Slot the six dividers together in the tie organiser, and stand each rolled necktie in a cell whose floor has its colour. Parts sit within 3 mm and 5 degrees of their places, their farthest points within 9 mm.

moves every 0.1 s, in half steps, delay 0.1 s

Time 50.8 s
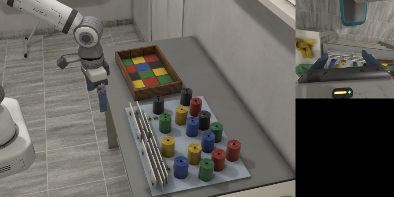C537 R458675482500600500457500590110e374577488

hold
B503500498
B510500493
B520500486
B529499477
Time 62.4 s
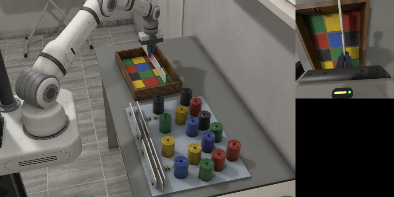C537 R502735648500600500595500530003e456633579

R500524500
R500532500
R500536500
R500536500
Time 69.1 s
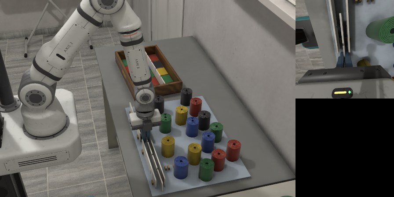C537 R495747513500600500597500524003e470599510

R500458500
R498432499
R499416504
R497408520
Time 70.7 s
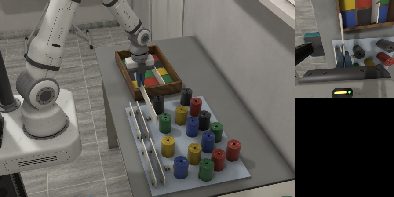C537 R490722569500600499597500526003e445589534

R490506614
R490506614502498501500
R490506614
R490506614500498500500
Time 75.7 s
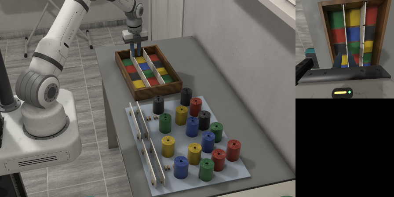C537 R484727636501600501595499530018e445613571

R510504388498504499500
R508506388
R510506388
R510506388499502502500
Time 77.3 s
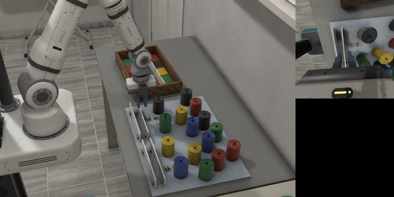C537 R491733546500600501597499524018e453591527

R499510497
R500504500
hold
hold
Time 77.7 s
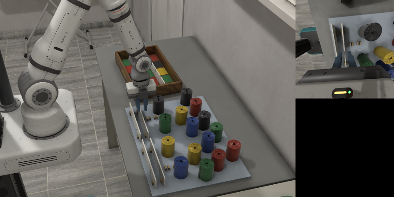C537 R491736545500600500597500524018e456592527

hold
R498514499
R500530500500502500500
R500540500
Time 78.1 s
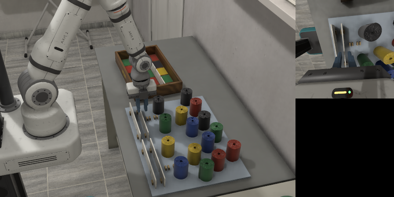C537 R491737545500600500597500524018e457593528

R500540500
R500532500
R500524500
R500514500
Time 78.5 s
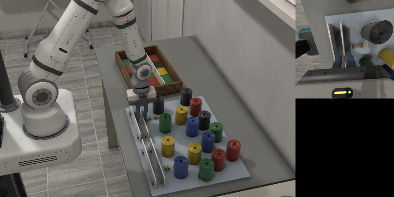C537 R491744545500600500597500523018e463598531

R500508500500500500482
R500504500
R500504500
hold
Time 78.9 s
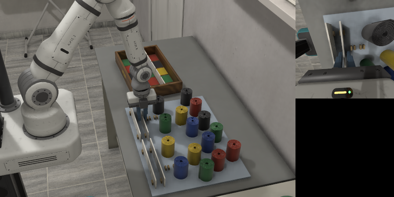C537 R491747545500600500597500523009e465600532

hold
hold
hold
R502482501
R502462501500500500500
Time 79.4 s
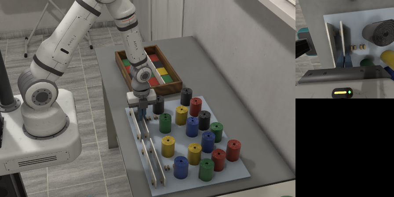C537 R491747545500600500597500523003e465600532

R500438504
R500426513501496498500
R496428539500484500500
R496440567500472500500
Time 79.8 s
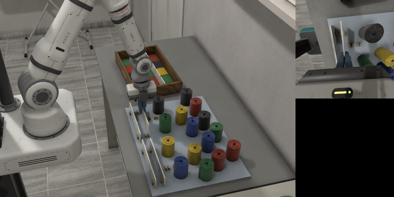C537 R491736546500600500597500524003e456593528

R498462587500466500500
R495480592500462500500
R495494592500462500500
R495498592502462501500
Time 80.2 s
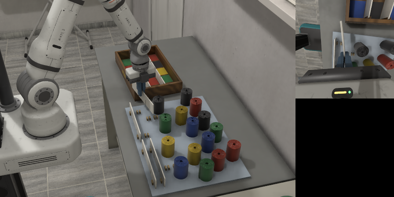C537 R490727562500600500589500546003e448590533

R495498592502464501500
R495496592500464500500
R494498592500462500500
R495498592502462501500
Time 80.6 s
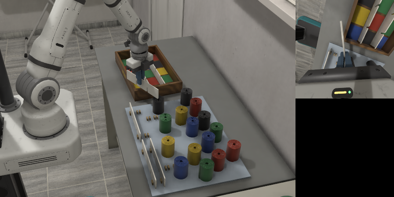C537 R490726582500600500573500569003e448594543

R495498592502464501500
R495496592500464500500
R495496592500464500500
R495498592500462500500
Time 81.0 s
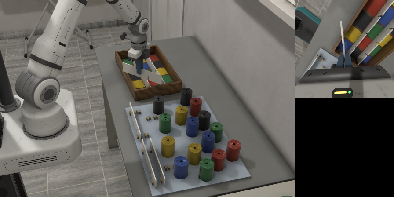C537 R489726602500600500551500586003e448599553

R494498590502462501500
R494498590502464501500
R495496592500464500500
R495498592500462500500
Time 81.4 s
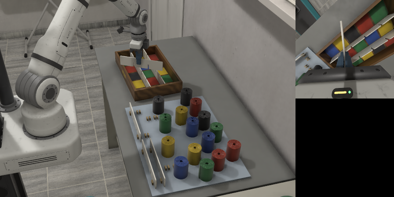C537 R488726621500600500526500597003e447607563

R495498592502462501500
R496498590502464501500
R495498592501464498500
R494502590501464498500
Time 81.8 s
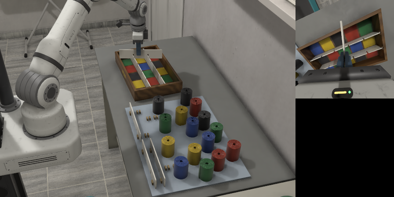C537 R487725641500600500498500600003e447617573

R494510583502466501500
R498522570502470501500
R498528544500482500500
R499528521500492500500
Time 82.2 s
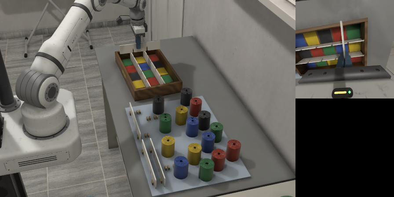C537 R486728659500600500473500596003e447631583

R500518504
R500510500
R500504500
hold
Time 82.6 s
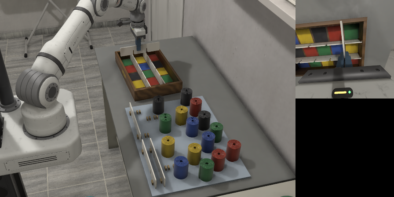C537 R486732661500600500470500595003e447636585

hold
hold
R501506498
R501514498
R501518498
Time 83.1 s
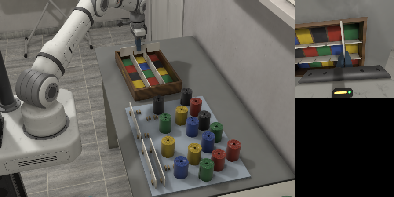C537 R486733661500600500470500595003e447636586

R500516500
R500516500
R500520500
R500526500
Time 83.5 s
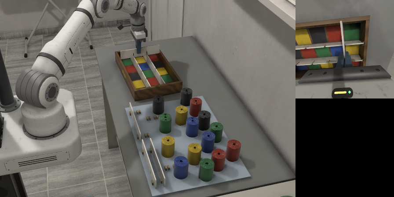C537 R486736661500600500470500595003e448638586

R500532500
R500534500
R500534500
R500530500
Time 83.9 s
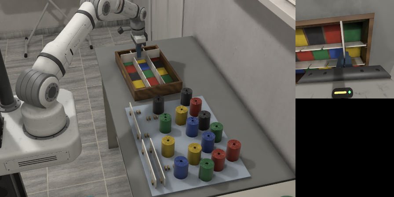C537 R486742661500600500470500595003e448642587

R500526500
R500522500
R500518500
R498518499
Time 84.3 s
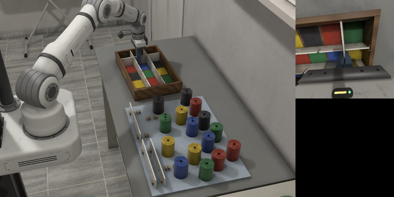C537 R486747661500600500470500595003e449645588

hold
hold
R498512499
R498506499500500500515
hold
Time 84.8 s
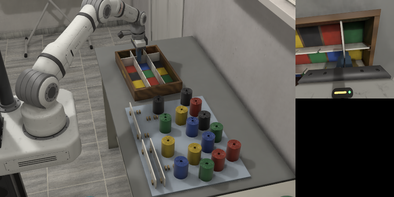C537 R486747661500600500470500595003e449645588

hold
R500500500
R500494500
R500480500
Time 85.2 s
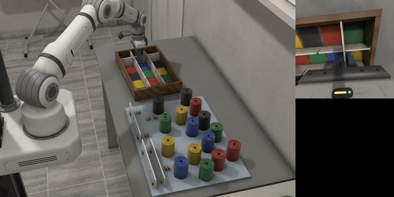C537 R486748661500600500470500595018e449645588

R500460500
R501434498
R500416489500498500500
R499420461500488500500
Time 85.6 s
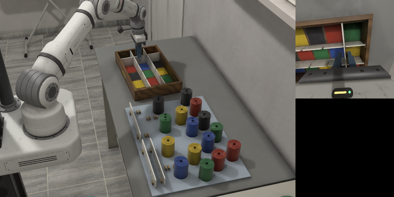C537 R486740661500600500470500595018e448640587

R499434429500476500500
R500462408500468500500
R500486397500464500500
R499500393498462499500
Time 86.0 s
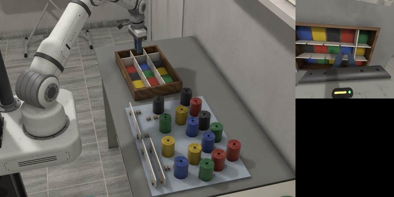C537 R486727646500600501453499588018e447622577

R498502392498462499500
R498504392498462499500
R499506393500462500500
R499506393500464500500
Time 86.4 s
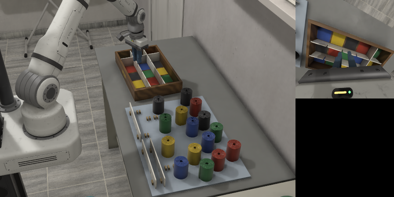C537 R485727623500600500430500571018e446608565

R499504393498464499500
R499504393497462501500
R499506393497462501500
R499506393498462499500
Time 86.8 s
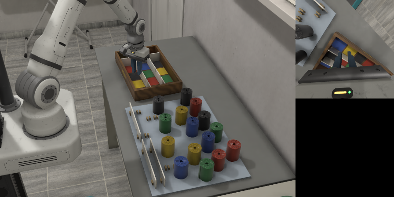C537 R485728603500600501415500553018e447600554

R499504393498462499500
R499504393500464500500
R499504393500464500500
R499504393498462499500
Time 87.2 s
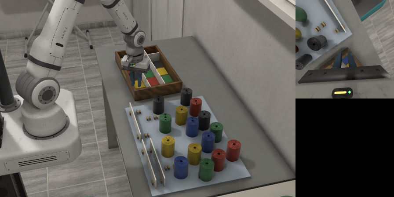C537 R485730577500600501403500524018e447594543

R499504393498462499500
R499506393498462499500
R499506395498462499500
R498508401498466499500
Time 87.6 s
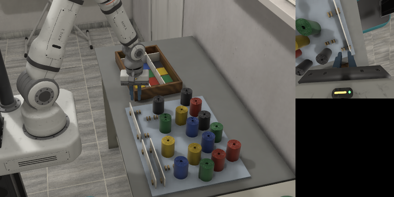C537 R485731554500600500400500496018e448590532

R500514415500470500500
R500518442500480500500
R500522470498490499500
R499518491498496499500
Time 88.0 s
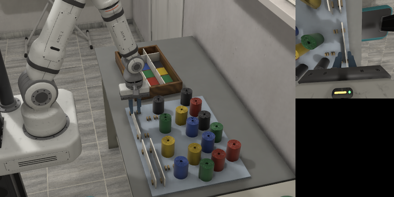C537 R485734539500600501402500478018e451589524

R501510498
R500504500
hold
hold
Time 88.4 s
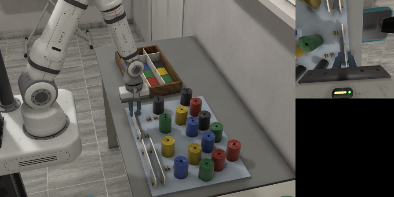C537 R485736538500600500403500477018e453590524

hold
R500514500
R497528501
R497538501
R500540500
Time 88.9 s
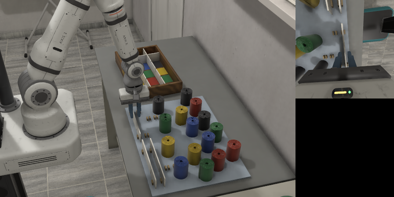C537 R484739538500600500403500477018e456592526

R500534500
R500524500
R500514500
R500508500500500500482
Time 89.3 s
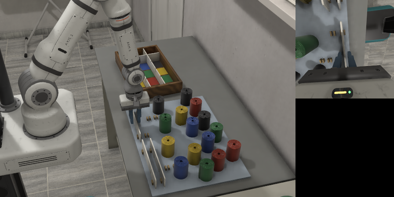C537 R484746538500600500403500477018e462597529

R500504500
R500504500
hold
hold
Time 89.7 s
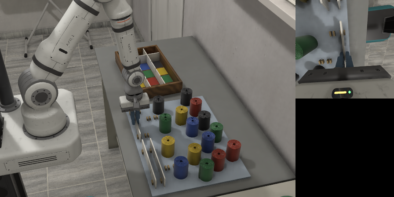C537 R484747538500600500403500477004e464598529

hold
hold
R500482500
R499460502
R499438515500506500500
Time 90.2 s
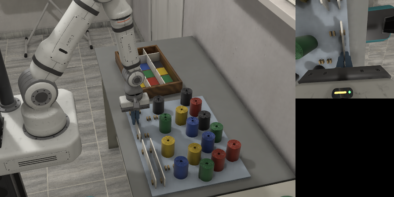C537 R484746538500600500403500477003e463597529

R501430532500514500500
R505442562500524500500
R505460585500534500500
R505478596499538502500
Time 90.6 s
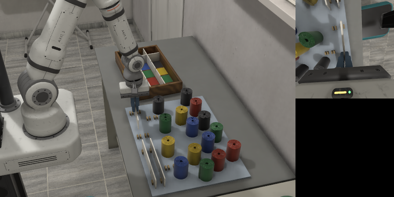C537 R485733545501600500401501487003e451590527

R505490596501538503500
R507496596502538501500
R507498596503538499500
R505498596500540500500
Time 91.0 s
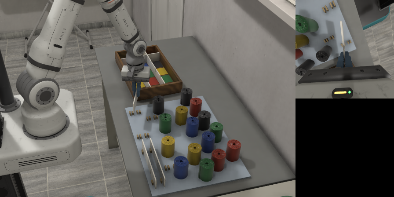C537 R486730566500600499401500515003e448591536

R506496594500540500500
R507496595502538501500
R505496596502538501500
R505496596502538501500
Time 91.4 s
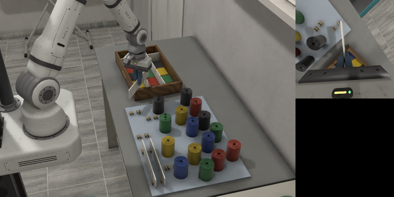C537 R487730583500600499408500539003e448596546

R505496596501538498500
R506496594501540498500
R506496594502540501500
R507496595502538501500
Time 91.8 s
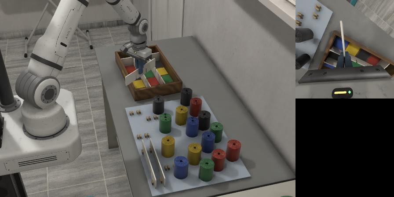C537 R488729606500600499425501567003e448602557

R507496596500538500500
R505496596500538500500
R506498594503538499500
R506502588503536499500
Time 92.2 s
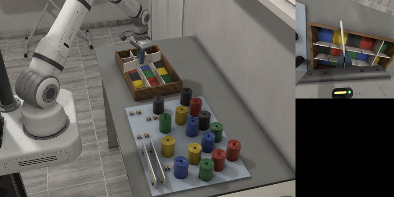C537 R490728627500600499447501585003e449612567

R503506578502532501500
R503514555500522500500
R501518530500512500500
R500516513
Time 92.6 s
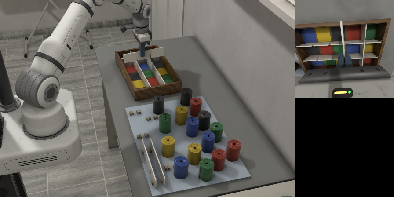C537 R491730643500600499468501595003e450622575

R500508504
R501504498
hold
hold
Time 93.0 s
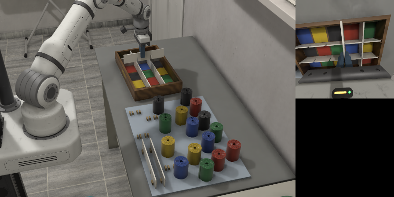C537 R491732645500600500470500595003e450624577

hold
R502506501
R502514501
R503516499
R501514498
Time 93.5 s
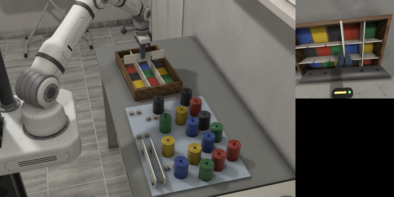C537 R491734645500600500469500595003e451625577

R500516500
R500520500
R500526500
R500532500
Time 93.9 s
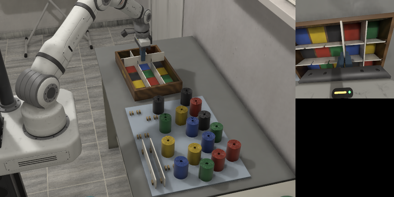C537 R491737644500600500469500595003e451627578

R500534500
R500534500
R500530500
R500526500
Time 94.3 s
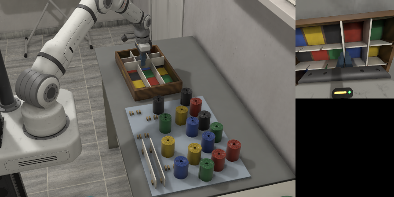C537 R491744644500600500469500595003e452631580

R500522500
R500518500
R500516500
hold
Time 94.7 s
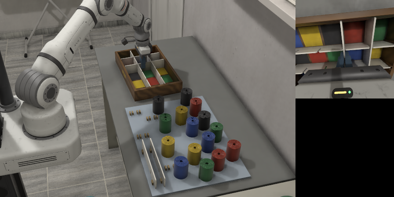C537 R491747645500600500469500595003e453633581

hold
R500512500
R500506500500502500515
hold
R500506500500500500500
R500500500
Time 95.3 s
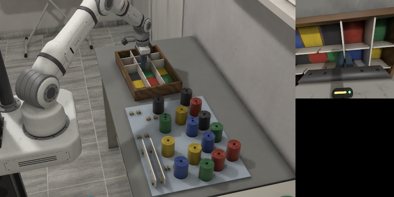C537 R491748644500600500470500595010e453633581

R500494500
R500478500
R500458500
R500432496
